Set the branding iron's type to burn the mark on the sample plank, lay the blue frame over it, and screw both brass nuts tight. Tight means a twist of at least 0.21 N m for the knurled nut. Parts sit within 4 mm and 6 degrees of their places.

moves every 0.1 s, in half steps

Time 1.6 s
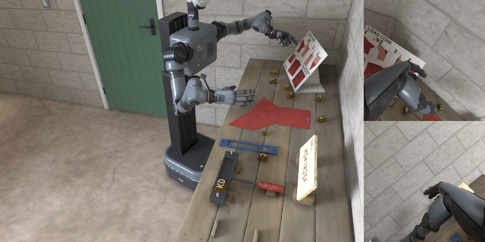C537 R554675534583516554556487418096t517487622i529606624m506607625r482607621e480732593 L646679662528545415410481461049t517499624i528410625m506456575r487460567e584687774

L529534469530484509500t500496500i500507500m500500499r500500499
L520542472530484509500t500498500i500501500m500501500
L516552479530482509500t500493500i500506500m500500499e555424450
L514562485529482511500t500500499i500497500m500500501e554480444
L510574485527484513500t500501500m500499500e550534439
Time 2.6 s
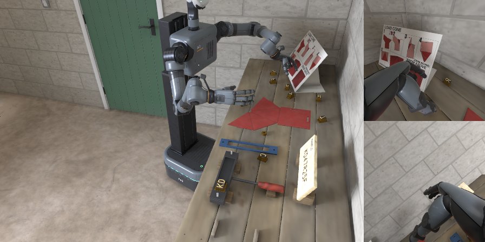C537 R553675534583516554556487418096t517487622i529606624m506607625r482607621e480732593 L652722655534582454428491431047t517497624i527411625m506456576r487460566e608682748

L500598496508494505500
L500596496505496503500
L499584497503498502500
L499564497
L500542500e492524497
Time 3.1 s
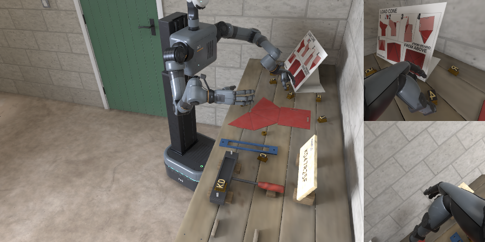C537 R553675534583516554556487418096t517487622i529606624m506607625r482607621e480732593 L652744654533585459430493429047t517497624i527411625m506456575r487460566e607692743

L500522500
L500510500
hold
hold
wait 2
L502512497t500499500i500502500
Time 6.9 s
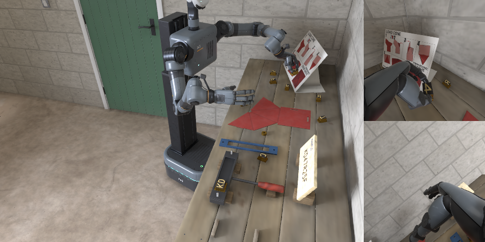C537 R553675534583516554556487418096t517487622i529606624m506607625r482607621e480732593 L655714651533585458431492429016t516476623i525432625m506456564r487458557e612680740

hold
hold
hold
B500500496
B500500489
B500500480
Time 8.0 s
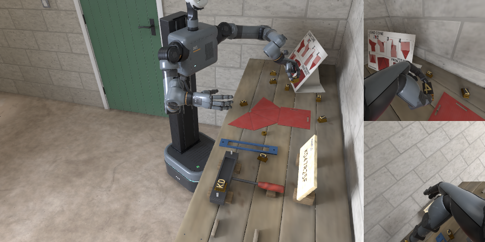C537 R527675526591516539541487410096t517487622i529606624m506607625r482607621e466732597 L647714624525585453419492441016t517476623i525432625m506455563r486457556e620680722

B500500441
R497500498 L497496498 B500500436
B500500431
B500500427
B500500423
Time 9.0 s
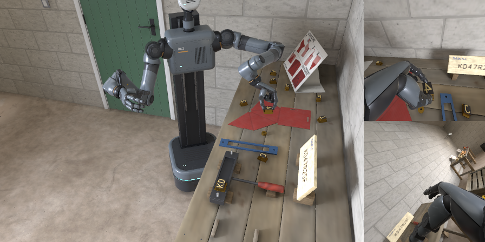C537 R440676532598516487489487402096t517487622i529606624m506607625r482607621e424732626 L594714554497585447401492491016t517476623i525432625m506455563r486457556e620680649

L499498502 B500500419
B500500421
B500500423
B500500426
B500500430
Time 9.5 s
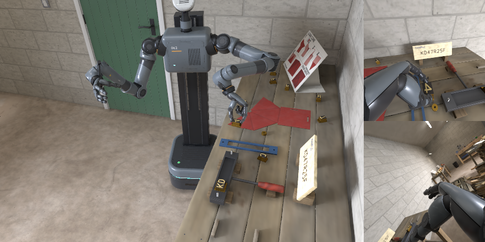C537 R395676558588516456458487410096t517487622i529606623m506607625r482607621e410732649 L546714529481585451403492524016t517476623i525432625m506455563r486457556e604680613

B500500435
R502498501 B500500440
L502498501 B500500446
B500500453
R503500499 L503498502t502485497 B500500459
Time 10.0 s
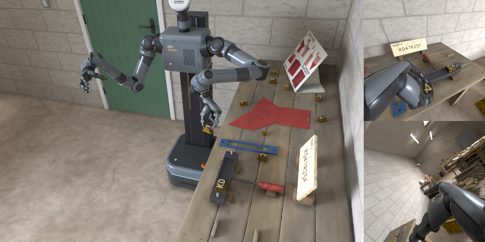C537 R370675582577516438440487421096t517487622i529606624m506607625r482607621e404732669 L513714522471585456410492544016t517476623i525432625m506455563r486457556e586680591

B500500466
B500500473
B500500480
R503498499 L503498499 B500500488
L504498500 B501500496
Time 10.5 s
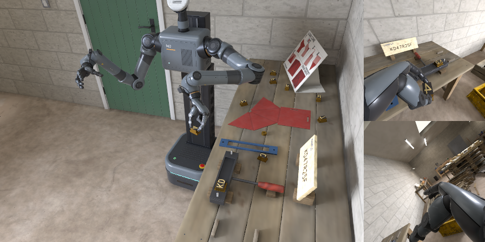C537 R363675592572516432433487427096t517487622i529606623m506607625r482607621e403732678 L500714521467585458414492551016t516476623i525432625m506455563r486457556e577680582

B506500500
R501500498 B516500501
B528500501
B540500500
L495504492501500498500 B549500500
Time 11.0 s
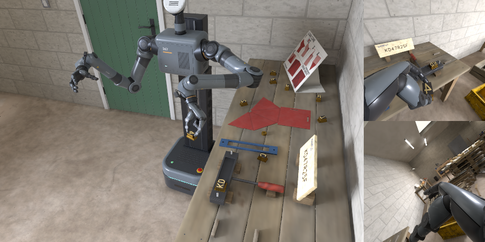C537 R357675579572516432433487427096t517487622i529606624m506607625r482607621e398732667 L494713508467585458414492551016t516476623i525432625m506455563r486457556e572680572

B555500500
B560500500
B563500500
B564500501
Lt505485497i499516495 B562500501
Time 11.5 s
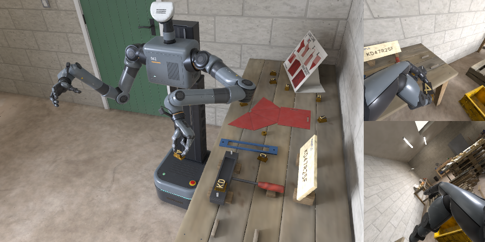C537 R342675548572516432434487426096t517487622i529606623m506607625r482607621e384732637 L480714477468585458414492551016t516476623i525432625m506455563r486457556e558680542

B557500500
B551500500
B543500500
B532500500
B521500500
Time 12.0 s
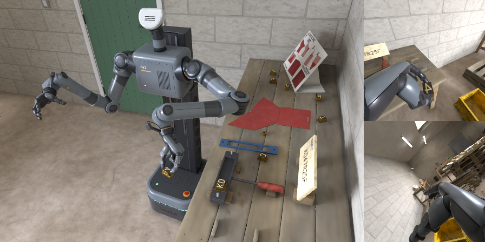C537 R332676526572517433434487426096t517487622i529606623m506607625r482607621e373732613 L469714455468585459414492551016t518477624i525432625m506455563r486457556e546680519

B510500501
B502500506
Lt502484496 B499500518
R503498502 B500500534
L506500499 B500500548
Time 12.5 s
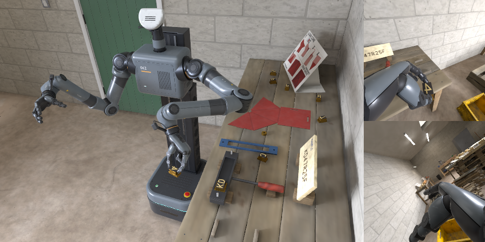C537 R336675519575516436437487423096t517487622i529606623m506607625r482607621e372732606 L477713456470585457412492546016t517476623i525432625m506455563r486457556e550680521

R504500493 B500500559
B500500566
R503498502 B500500570
B500500572
L502498501 B500500569
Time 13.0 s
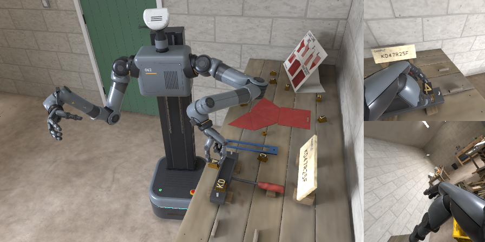C537 R365675490589516457459487410096t517487622i529606623m506607625r482607621e378732584 L518714464482585450403492523016t516476623i525432625m506455563r486457556e572680546

B500500564
L499498502 B500500555
B500500544
R496500502 B500500530
R493500503 L496498500 B500500516
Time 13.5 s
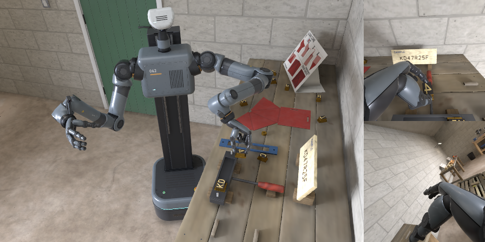C537 R393675473596516476478487403096t517487622i529606623m506607625r482607621e386732568 L547714478492585448400492503016t516476623i525432625m506455563r486457556e584680569

R493500503 L494498498
hold
R497500501
hold
hold
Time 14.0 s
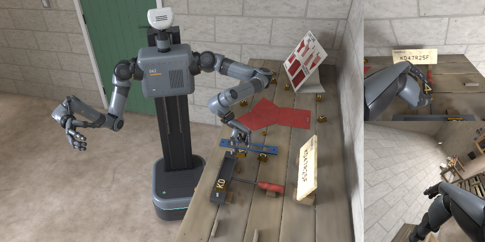C537 R392675473596516476478487403096t517487622i529606623m506607625r482607621e386732568 L547714478492585448400492503016t516476623i525432625m506455563r486457556e584680569

hold
hold
L485492498500506500500
L468490491499514502500
L444508484497520501500
L428534478497520501500
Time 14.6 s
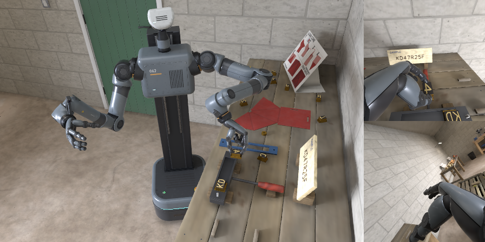C537 R392675473596516476478487403096t517487622i529606623m506607625r482607621e386732568 L540714476487585448401492512016t516476623i525432625m506455563r486457556e582681566

L435560480499512502500
L451574483499506502500
L472564492
L488544500t505485496
L496524502
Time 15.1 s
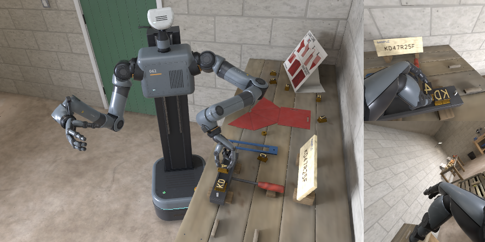C537 R392676473596516476478487403096t517487622i529606623m506607625r482607621e386732568 L528731472483584449402491518016t517476623i525432625m506455563r486457556e577690561

L499512502
L497506501
hold
hold
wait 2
Lt502484496
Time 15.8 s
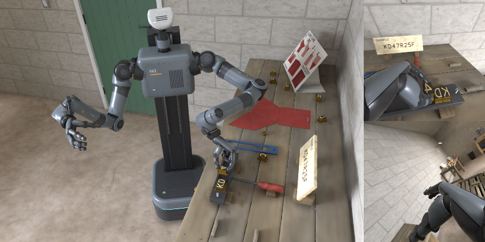C537 R392675473596516476478487403096t517487622i529606623m506607625r482607621e386732568 L528733472483584449402491518016t518477623i525432625m506455563r486457556e576690561

hold
hold
L502502501
L503506499501500498500
L501508498
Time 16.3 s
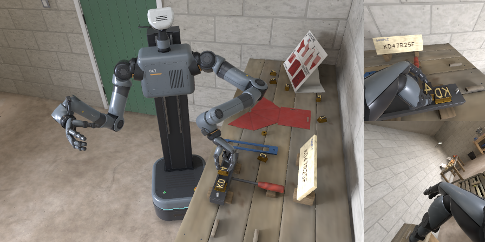C537 R392675473596516476478487403096t517487622i529606623m506607625r482607621e386732568 L528733472483584449402492518016t517476623i525432625m506455563r486457556e576691561

L501508498499502497500
L501508498
L501508498
L500510500
L500510500
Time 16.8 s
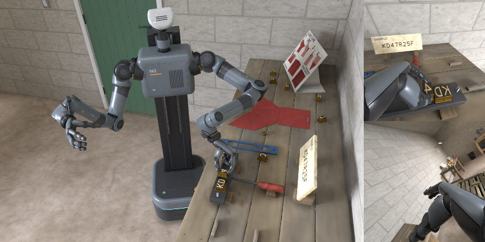C537 R392675473596516476478487403096t517487622i529606623m506607625r482607621e386732568 L528737471484585449402493519016t517476623i525432625m506455563r486457556e576692561

L500508500
L499508502
L497510501
L498510499
L498508499
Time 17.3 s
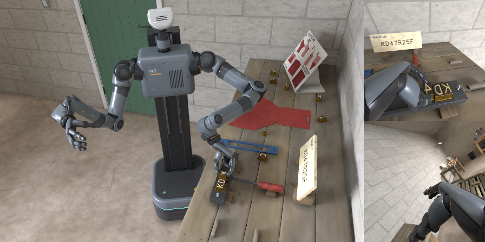C537 R392675473596516476478487403096t517487622i529606623m506607625r482607621e386732568 L528740471484585449402493519016t517476623i525432625m506455563r486457556e575693561

L498508499
L498508499
L500508500
L503508499
L504508498
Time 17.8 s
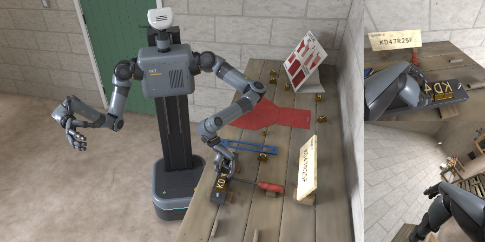C537 R392675473596516476478487403096t517487622i529606623m506607625r482607621e386732568 L528742470484584449402493519016t516476623i525433625m506455563r486457556e575694561

L501508498
L498512499
L500500500500500500500
hold
L501498498
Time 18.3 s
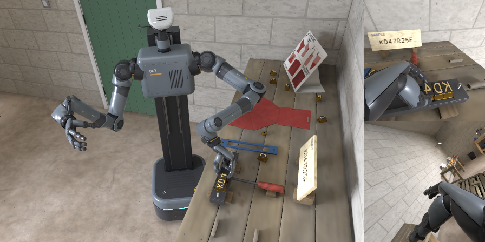C537 R392676473596516476478487403096t517487622i529606623m506607625r482607621e386732568 L528743470484584449402493519016t516477623i525433625m506455563r486457556e575694561

Lt505484497
hold
hold
hold
L497498501502498504500
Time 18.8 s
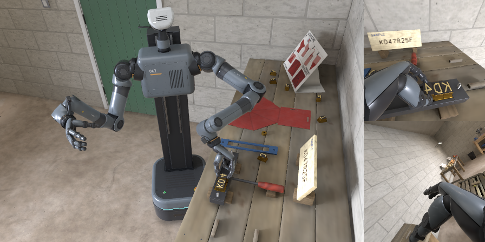C537 R392675473596516476478487403096t517487622i529606623m506607625r482607621e386732568 L528743470484584449402493519017t517477624i525433625m506455563r486457556e574694560

L493500503507494511500
L496500502507494511500
L503500499
L506500499
L503500499
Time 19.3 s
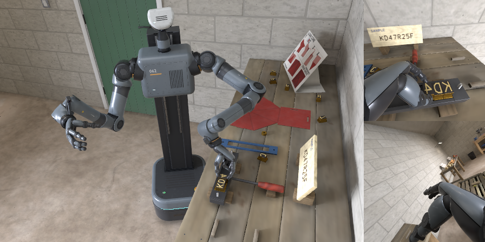C537 R392675473596516476478487403096t517487622i529606623m506607625r482607621e386732568 L528743470480585451402486516016t518477624i525433625m506455563r486457556e574694560

L499502502
L498504499
L498506496
L498506496
L497506498
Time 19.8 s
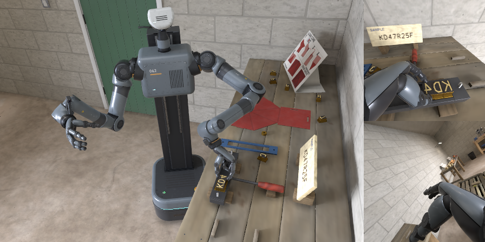C537 R392675473596516476478487403096t517487622i529606623m506607625r482607621e386732568 L528745470481585451402487516016t517477624i525433625m506455563r486457556e574695560

hold
hold
L500500500
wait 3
L500498500
hold
hold
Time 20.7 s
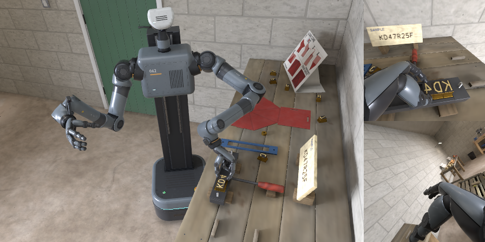C537 R392675473596516476478487403096t517487622i529606623m506607625r482607621e386732568 L528745470481585451402487516016t517477624i525433625m506455563r486457556e574695560

hold
L500500500t502489498i499511497
Lt501497499i500503499
Lt500501500i500499500
Lt500501500i500499500
Lt500502500i500498500
Li500498500
Lt501506500i501494500m500501502r500501502
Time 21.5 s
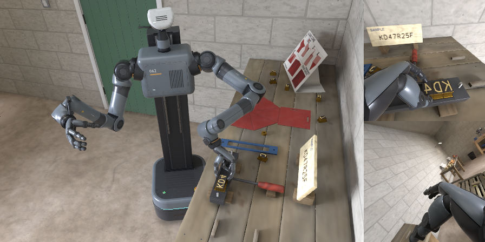C537 R392675473596516476478487403096t517487622i529606623m506607625r482607621e386732568 L528745470481585451402487516021t516479624i526430625m506455563r486457556e574695560

Lt501510500i501489500m500501506r500502506
Lt500514500i501485500m500502507r500503507
Lt500512500i501487500m500501507r500501506
Lt500508500m500500506r500500505
Lm500499504
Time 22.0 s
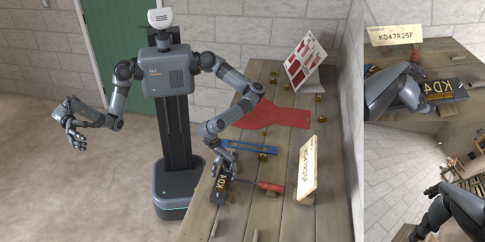C537 R392675473596516476478487403096t517487622i529606623m506607625r482607621e386732568 L528745470481585451402487516045t517496624i527412625m506457573r487460565e574695560

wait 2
L500500500
hold
L500498500
L498486499
L503470499500498500500
L525460506505496496500
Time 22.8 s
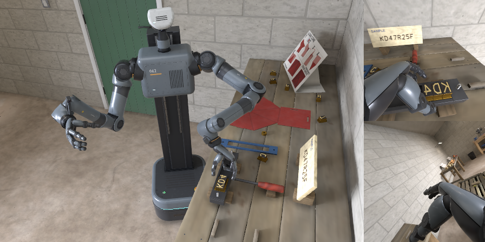C537 R392675473596516476478487403096t517487622i529606623m506607625r482607621e386732568 L528741469481585451402487515047t517497624i527411625m506456575r487460566e574694560

L550456515510492492500
L573462523514490490500
L587472527516488486500
L592480530514488485500
L591482532511488486500
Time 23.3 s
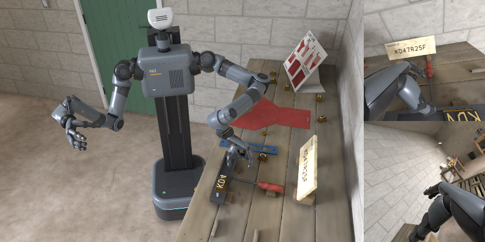C537 R392675473596516476478487403096t517487622i529606623m506607625r482607621e386732568 L548732476494591460400496505047t517497624i527411625m506456575r487460566e581684565

L592486537510488488500e527472540
L590490541509488489500
L590492541509488489500
L590492541507490488500
L588494544509492489500
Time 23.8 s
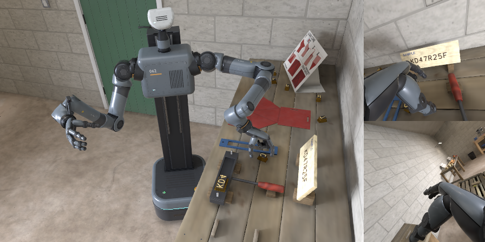C537 R392675473596516476478487403096t517487622i529606623m506607625r482607621e386732567 L574729488508594468400507494047t517497624i527411625m506456575r487460566e588674578

L586496547509492489500
L585498549509490489500
L585498549511492490500
L586500552511492493500
L585500553511492493500
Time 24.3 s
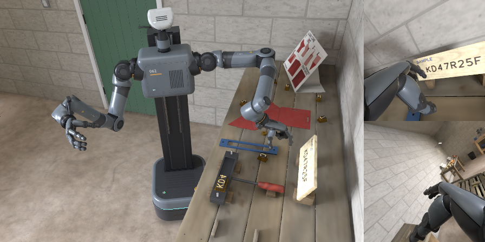C537 R392675473596516476478487403096t517487622i529606623m506607625r482607621e386732567 L599728502519596478402516487047t517497624i527411625m506456575r487460566e591662590

L582502557513494494500
L581502558515494495500
L581502558517492496500
L580504560517492499500
L578506561519494500500
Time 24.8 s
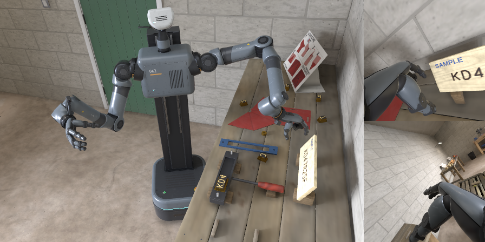C537 R392675473596516476478487403096t517487622i529606623m506607625r482607621e386732568 L622729519523597493404522484047t517497624i527411625m506456575r487460566e590650598

L576506562521494501500
L575508564522494502500
L575508564521494504500
L574510566523492505500
L573510568525490506500
